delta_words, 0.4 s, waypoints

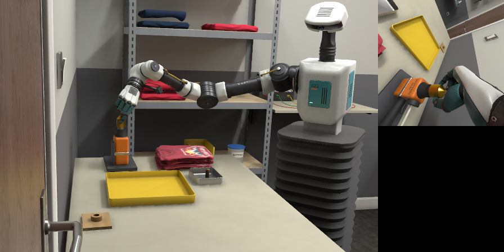R -255 341 1718, -46 88 -7, 16 0 -99, 21, tips 15 21 124, 15 69 126, 6 43 74, -10 40 66, -21 40 59. Base. Camera 539, 1 20 98, 100 -4 0

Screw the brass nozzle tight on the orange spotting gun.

R left 1 down 1 cw 18 tipright 3 close 17t501509499i501492498m500500495r500500495l501500497 B500500500
